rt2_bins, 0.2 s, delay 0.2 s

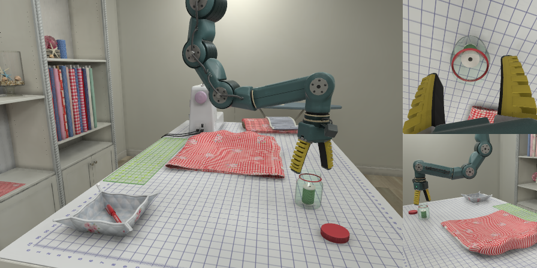R 335 -150 108, 0 0 -100, -86 -51 0, 80. Base. Camera 192 -935 392, -21 95 -24, 98 22 0

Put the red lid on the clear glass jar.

0 135 100 133 128 128 122 34 128 128 128
